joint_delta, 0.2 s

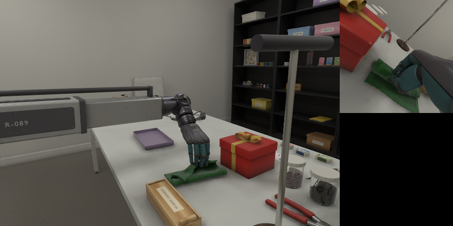R joints 37 86 234 -47 -97 102, 512 -539 40, -15 -13 -98, -76 -62 19, 0, tips 17 44 119, 21 59 122, 4 56 123, -12 51 120, -28 53 107. Torso joints 513. Camera -168 -665 379, 92 32 -23, 32 -95 -4

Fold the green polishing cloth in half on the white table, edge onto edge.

R503498500497502503500t504526484i498479492m501489495r500500500l500501500
